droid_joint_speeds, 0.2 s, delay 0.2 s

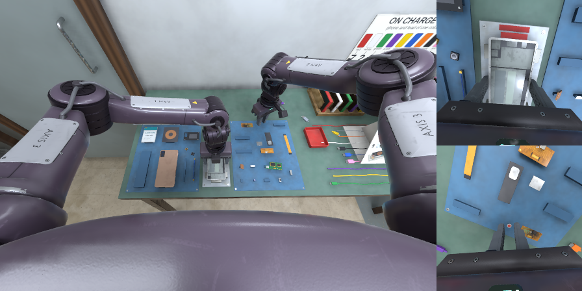R joints 90 18 -125 57 -59 17 103, 602 -197 39, 0 0 -100, -51 86 0, 18. L joints 77 13 -106 88 -71 -13 -14, 416 7 16, 0 0 -100, 1 -100 0, 77. Torso joints 771. Base. Head 0 60. Camera 124 -1 662, 49 0 -87, 0 -100 0

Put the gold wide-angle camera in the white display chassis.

[0.00, 0.00, 0.00, 0.00, 0.00, 0.00, 0.00, 0.84, 0.27, 0.11, -0.12, 0.18, 0.04, 0.22, 0.48, 0.67, -0.003, 0.000, 0.000, 0.00, 0.00, 0.00]
